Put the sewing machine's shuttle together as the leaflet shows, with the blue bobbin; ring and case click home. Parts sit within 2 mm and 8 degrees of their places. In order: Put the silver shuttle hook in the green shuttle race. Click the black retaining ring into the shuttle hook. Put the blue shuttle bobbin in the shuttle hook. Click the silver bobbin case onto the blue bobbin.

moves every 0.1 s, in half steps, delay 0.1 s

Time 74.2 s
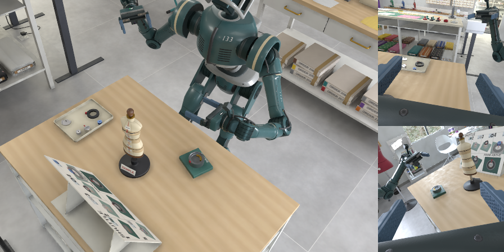C548 R459727595529512405405513472110e475787663 L523739489420507559559513579110e618774498

hold
B500501504
B501503515
B501505529
B501508543
B501511554
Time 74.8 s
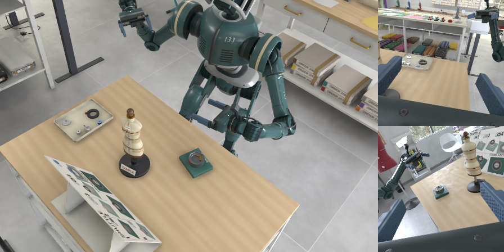C548 R462727585537512408407513465110e472787654 L534739485415507552553513584110e628774501

B502512562
B502513568
B502514572
B502514571
B502513567
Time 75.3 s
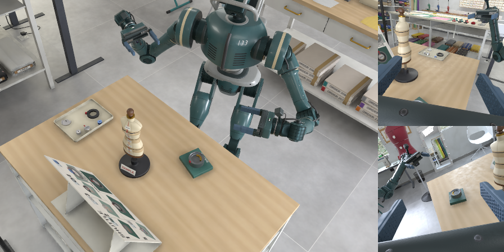C548 R476727554559512420420513442110e468787623 L572739475404506529529513595110e658774515

B502511562
B501509552
B501508540
B501506527
B501503513
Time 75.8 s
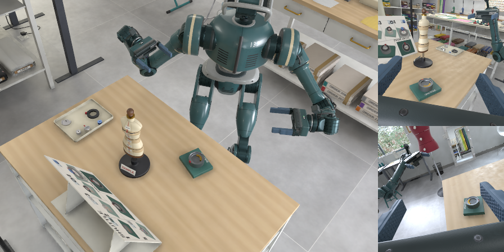C548 R490727535573512433432513428110e470787602 L599739475401506511511513599110e676774530

hold
hold
hold
hold
R478512498505508505460
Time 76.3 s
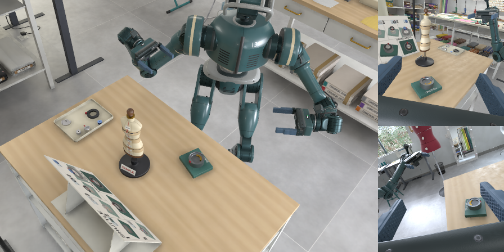C548 R490727534573512433432513428110e470787601 L599739475401507510511513599110e677774530

R452528495508516510460
R428542494513522515460
R412552491519528518460
R400558490521534518500
R392562491523536519500
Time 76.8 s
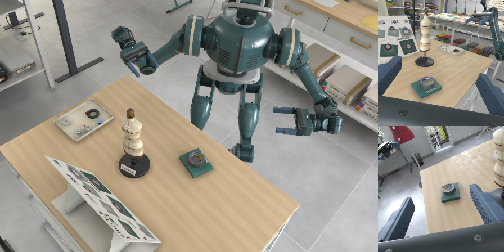C548 R470739532553531421416512448073e469785607 L599739475401506510511513599110e677774530

R390564490525534517500
R392564491527534516500
R391564493528536514500
R389564494526536513500
R389564494526534511500
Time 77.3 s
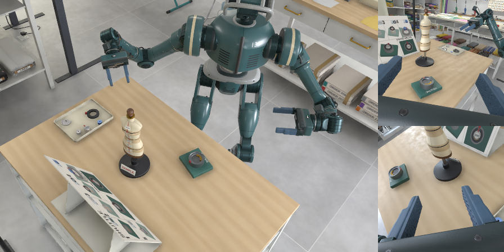C548 R440757530521556420402508480060e465780612 L599739475401506510511513599110e677774530

R391564493527532509500
R393564493527532507500
R395566493527532505500
R395566493526532503500
R396566491524530503500
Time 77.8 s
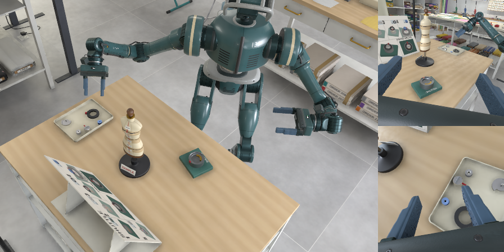C548 R410775529496575434401504511060e458771612 L599739475401507510511513599110e677774530

R398568490524528503500
R405568487520524500500
R417562486514520501500
R434554485510514502500
R456542485
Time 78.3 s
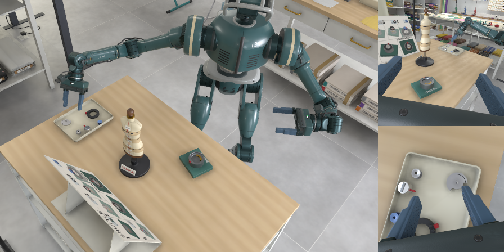C548 R387793526485585450405500530060e450760603 L599739475401507510511513599110e677774530

R476526487
R489514492
hold
hold
hold
R495514495500500500463
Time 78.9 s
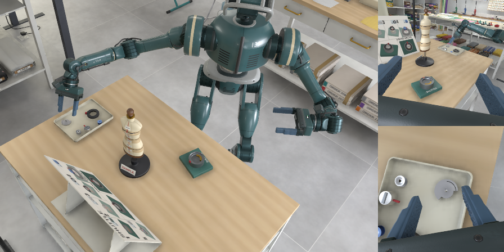C548 R383796525484585451405500531060e449759601 L599739475401507510511513599110e677774530

R489526492
R490530490
R492528488
R494526489
R496522489
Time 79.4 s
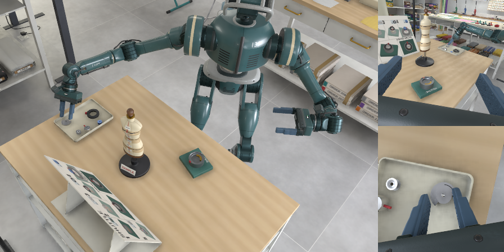C548 R381803522484585451405500531024e449760596 L599739475401507510511513599110e677774530

R497512493
hold
hold
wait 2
R500500500500500498477
hold
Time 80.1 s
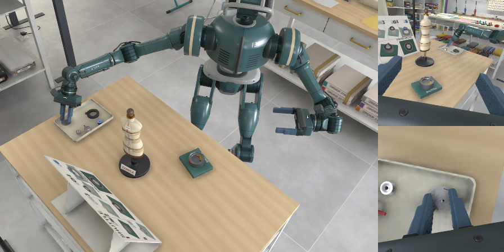C548 R380805521484585451405500531023e449760594 L599739475401507510511513599110e677774530

hold
hold
hold
hold
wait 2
R506480499500502500500
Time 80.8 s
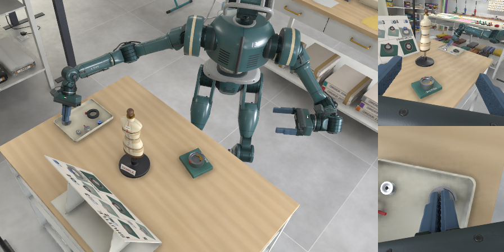C548 R380805521484586451405500531003e449760594 L599739475401507510511513599110e677774530

R515458499e499496516
R541446500500508500500e505504536
R572450498500514500500e514516552
R595458496500516500500e520526551
R604466492500518498500e521530537
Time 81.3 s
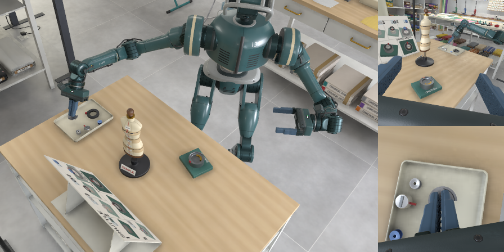C548 R395793520479585452408500540004e451763605 L599739475401507510511513599110e677774530

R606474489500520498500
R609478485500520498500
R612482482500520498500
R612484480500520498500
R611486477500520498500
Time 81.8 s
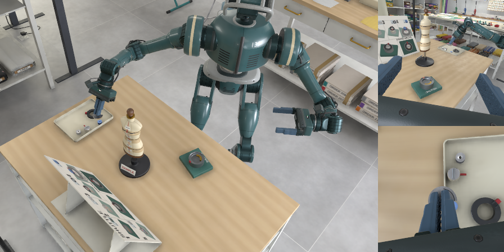C548 R425787516471586457418500557004e455768608 L599739475401507510511513599110e677774530

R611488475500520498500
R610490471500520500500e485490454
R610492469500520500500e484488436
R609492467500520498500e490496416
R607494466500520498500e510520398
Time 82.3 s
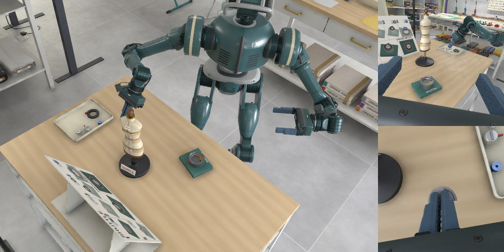C548 R455784508462585464430500572004e451765594 L599739475401507510511513599110e677774530

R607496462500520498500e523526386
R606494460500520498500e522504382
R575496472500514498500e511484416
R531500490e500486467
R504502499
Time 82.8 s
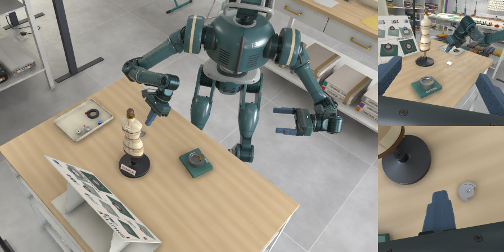C548 R476783501458586470442500581000e455766570 L599739475401507510511513599110e677774530

hold
hold
R497502505500488500540e484480519
R494504511500476500540e465454542
R489506516500464498540e452426566
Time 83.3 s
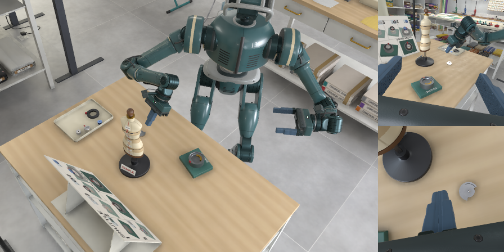C548 R476784502461586466435500576007e451762574 L599739475401507510511513599110e677774530

R485510522502454498540e453410582
R485512526502448498540e459394594
R487512526502444498534e470368590
R487512524502444498500
R487516526502444498500
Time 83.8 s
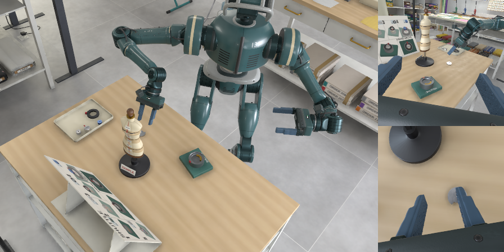C548 R471787508482587454407499536052e442730597 L599739475401506510511513599110e677774530

R485520526502444498500
R483520525502444498500
R483524523500450498500
R484528517500460498500
R489532506500474500500
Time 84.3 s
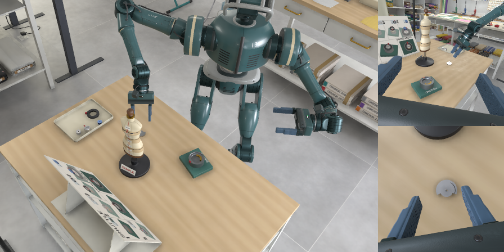C548 R467793515505588453401500489059e446707603 L599739475401506510511513599110e677774530

R494530499500486500500
R498520498
hold
hold
hold
R501512494500500500463
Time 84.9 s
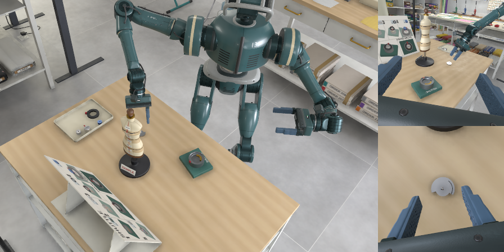C548 R466798514508588454402500483059e445710602 L599739475401507510511513599110e677774530

R501524486
R501530484
R501528486
R503526486
R502522488
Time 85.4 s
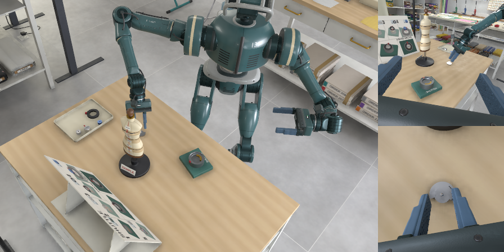C548 R467804511508588454402500482023e443721599 L599739475401507510511513599110e677774530

R501512494
hold
hold
R500500500500500500477
hold
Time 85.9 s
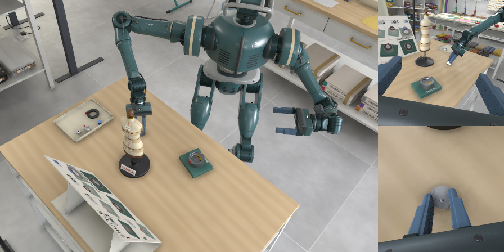C548 R467806510508588454402500482022e443723599 L599739475401507510511513599110e677774530

hold
hold
hold
hold
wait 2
R500478498500502500500
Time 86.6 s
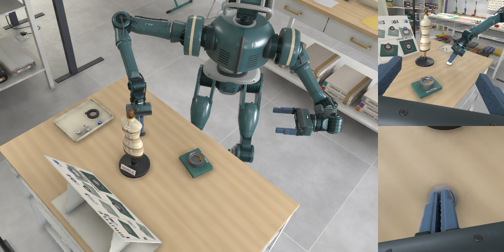C548 R467806510508588454402500482003e443723599 L599739475401507510511513599110e677774530

R505456495500504500500
R523442486500510500500
R542436474500518500500
R560444463500528500500
R570454455500534500500e506654438
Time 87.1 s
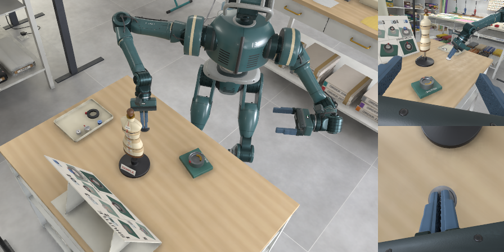C548 R475792505502588453400500496003e442730597 L599739475401506510511513599110e677774530

R578462448500538500500e527666397
R582470445500540502500e551640365
R587478444500540502500
R589484444500540500500e578566354
R588490446502538500500e574520364
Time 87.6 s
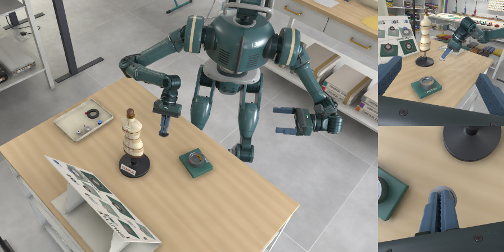C548 R498784489484588455406501534003e457764562 L599739475401507510511513599110e677774530

R590494449502538500500e572488376
R590500449500536500500e573472390
R587506450500534500500e573464402
R576514456500526500500e564462423
R562520464498518500500e551470447
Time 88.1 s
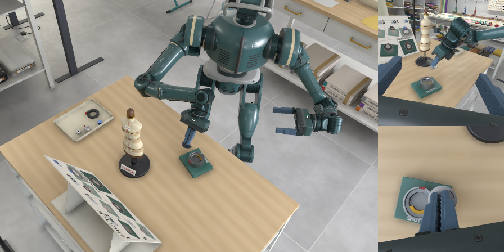C548 R522785475470588463422499562003e477757533 L599739475401507510511513599110e677774530

R542524476498510498500e531476469
R523524488e513482484
R509514496e501492496
Re498496500
hold
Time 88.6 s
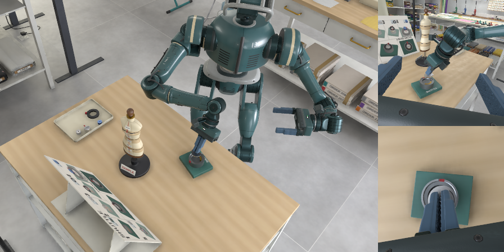C548 R528790472469588464425500566003e481753528 L599739475401507510511513599110e677774530

hold
R502512492500502500500e500496498
R505522487e503490495
R504524491498502498500e503494496
R503522496
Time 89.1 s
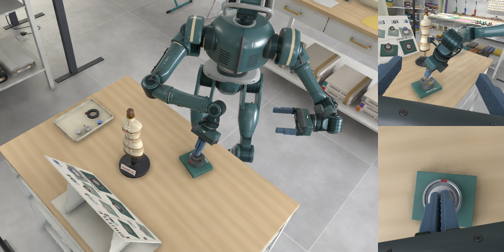C548 R529793470469588464425501567003e481751527 L599739475401507510511513599110e677774530

R500514500500500500500
hold
R500500500
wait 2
R500504500
R500508500
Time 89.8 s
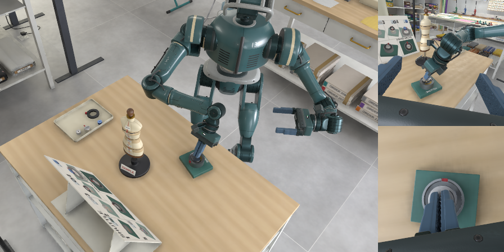C548 R529795470469588464425501567003e481752528 L599739475401507510511513599110e677774530

R500510500498500500500
R500510500
R500510500
R500510500
R500510500
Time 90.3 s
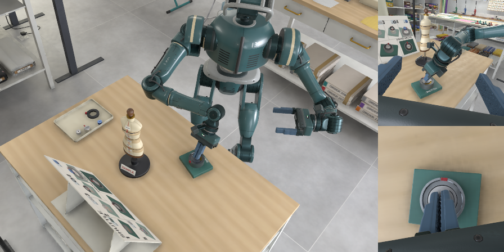C548 R529798470469588463425502567003e481753528 L599739475401507510511513599110e677774530

R500510500
R500500500
hold
hold
hold
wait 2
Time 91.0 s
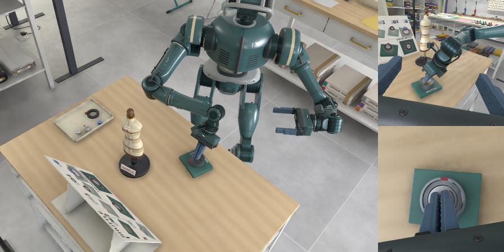C548 R529798470469588463425502567003e481753528 L599739475401507510511513599110e677774530

R500500500500500500513
hold
hold
hold
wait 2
R495478503
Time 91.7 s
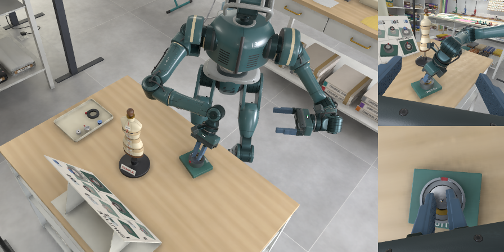C548 R529798470469588463425502567016e481753528 L599739475401507510511513599110e677774530

R488456508500500500540
R463448521500504500540e461456511
R437452538502506502540e437452528
R416464551502506502540
R405476558500508500540
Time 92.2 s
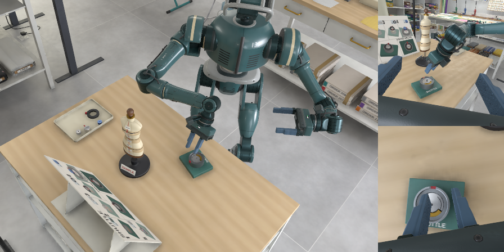C548 R519787476468588464427501569041e469745534 L599739475401506510511513599110e677774530

R402486560500508500540
R400490560502508500500
R400496560502508502500
R400498560500510502500
R402502560500508500500
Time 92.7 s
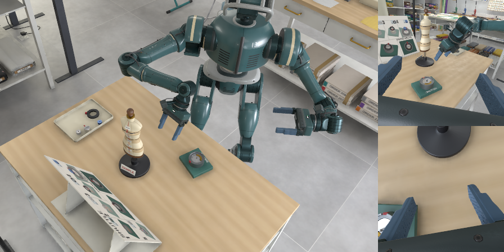C548 R491784493465587466432501574085e450741559 L599739475401506510511513599110e677774530

R402504560502508500500
R400504560502508502500
R401506558500508502500
R403508558500508500500
R401510558502508500500
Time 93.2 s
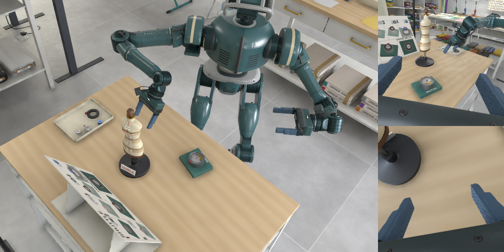C548 R464785509462587469438501579085e442732590 L599739475401506510511513599110e677774530

R401512558500508500500
R403514556500508500500
R401514556500506502500
R402516554500506502500
R400520553500506500500e518478551
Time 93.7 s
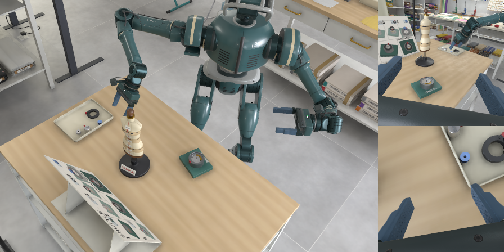C548 R437788525459587472443500582085e446721613 L599739475401506510511513599110e677774530

R404524550502506500500e515486540
R414526542
R430526533500504500500
R449524520
R467520510
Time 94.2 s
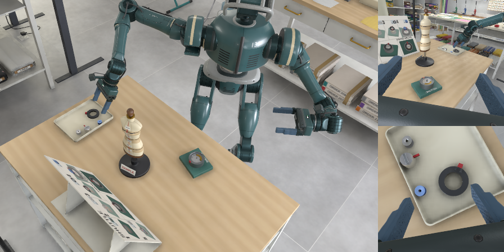C548 R414795537458587474447500585085e448718619 L599739475401507510511513599110e677774530

R485512501
hold
hold
hold
R494512499500500500485
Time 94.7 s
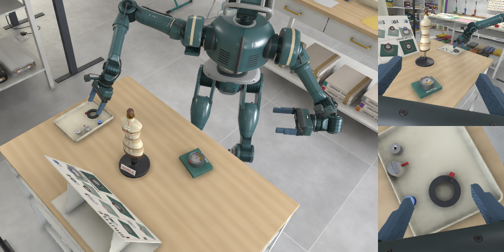C548 R411797538458587474447500585085e448719619 L599739475401507510511513599110e677774530

R486526497
R485530495
R487528495
R489526496
R491520494
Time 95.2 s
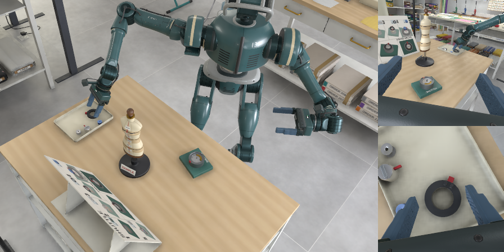C548 R407804537458587474447500585070e446721615 L599739475401507510511513599110e677774530

R495512495
R498504500
hold
hold
R500500500500500500460
R500500500500500500460
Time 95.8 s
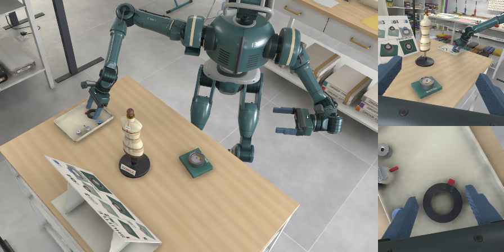C548 R406806536458587474447500585070e446721613 L599739475401507510511513599110e677774530

R500500500500500500460
R500500500500500500460
R500500498500500500490
R500500498500500500490
R500500500500500500490
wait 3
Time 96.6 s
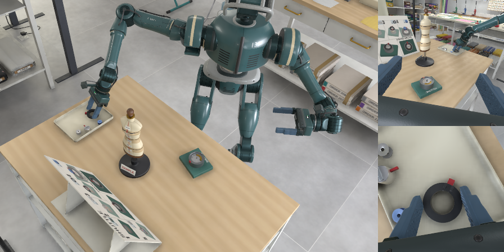C548 R406806536458587474447500585056e446721613 L599739475401507510511513599110e677774530

R504478499500498500500
R512454492
R537442479500494502500
R564446464500490500500
R585454454500486500500
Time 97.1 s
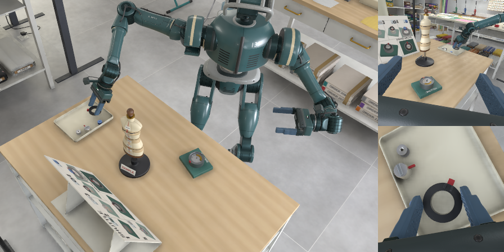C548 R414795532459587472443500582056e446720616 L599739475401507510511513599110e677774530

R596466448500484500500
R601474445500484500500
R601478445500484500500
R603484443500484500500
R603486443500484500500
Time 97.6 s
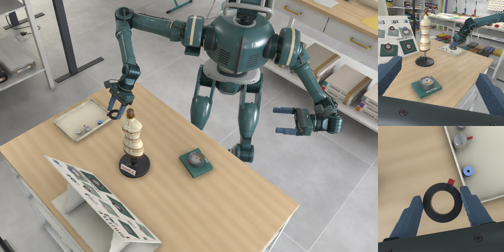C548 R442788516463587466432499573056e443725606 L599739475401507510511513599110e677774530

R605490443500486498500
R605492445500486500500
R605492443500484500500e498536410
R603494443500484500500
R601496443500484500500
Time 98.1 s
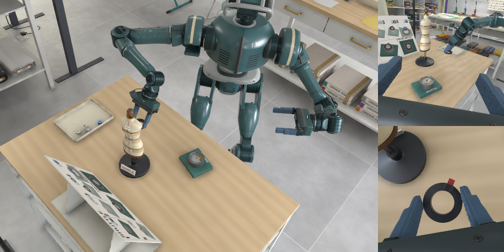C548 R471785501468587462422499562056e443735581 L599739475401507510511513599110e677774530

R603500445500484498500
R605500445498486500500
R605500445498486500500
R605504443500486500500e553520400
R603506443500486500500
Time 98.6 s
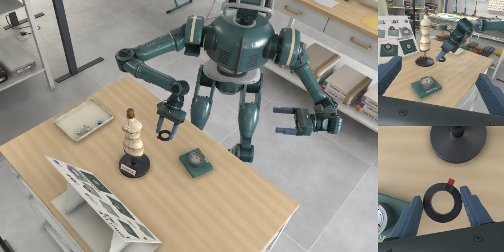C548 R500786485474587458414499551056e454744552 L599739475401507510511513599110e677774530

R601508445500486500500
R600512447500488500500
R591516453498490500500
R575520462498494498500
R550522473
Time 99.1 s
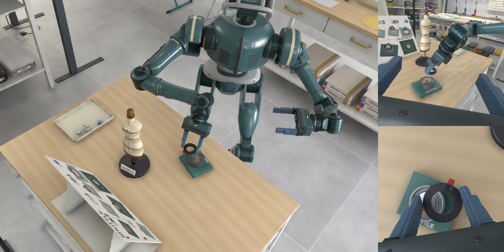C548 R525789471478587455409499542056e472748533 L599739475401507510511513599110e677774530

R529522485500498500500
R511514494
R502504498
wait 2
R500502500
R500506500
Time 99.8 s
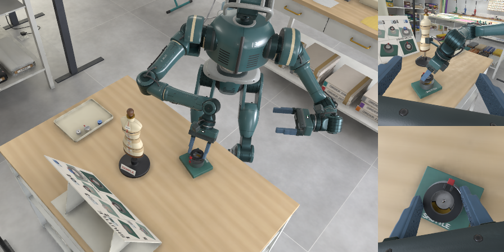C548 R529793469479587455409499542056e476750531 L599739475401507510511513599110e677774530

R500510500
R500510500
R500510500
R500510500
R500512500
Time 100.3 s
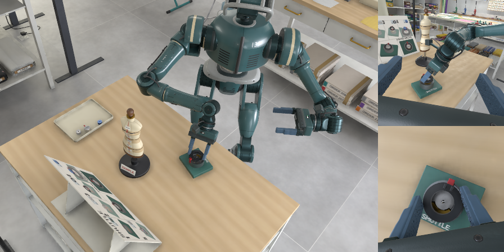C548 R529795469479587455409499542056e476751531 L599739475401507510511513599110e677774530

R500510500500500498500
R500510500
R500510500
R500512500
R500514500
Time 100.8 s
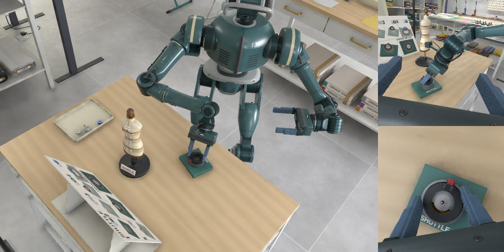C548 R529797469479587455409500542056e476752532 L599739475401507510511513599110e677774530

R500520500
R500524500
R500528500
R500532500
R500502498500500500500
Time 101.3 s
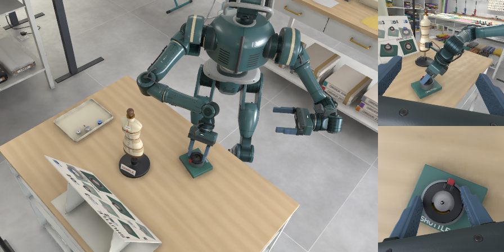C548 R529798469479586454409500542056e476753532 L599739475401507510511513599110e677774530

R500502500502500498500
hold
hold
hold
hold
